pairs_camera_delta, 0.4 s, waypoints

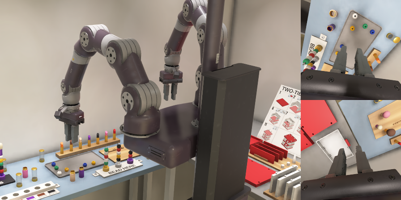R 88 -13 2075, -5 95 32, -93 8 -37, 26. L -318 156 1832, -4 95 32, -82 -22 53, 22. Base. Camera 902, 5 -94 -33

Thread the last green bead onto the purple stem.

R: position x=+0 y=+0 z=+0 | L: position x=-62 y=+62 z=+3 rotation rx=-0.7 ry=+10.3 rz=+3.9 | base forward=+0 left=+0 turn_left=+0.0
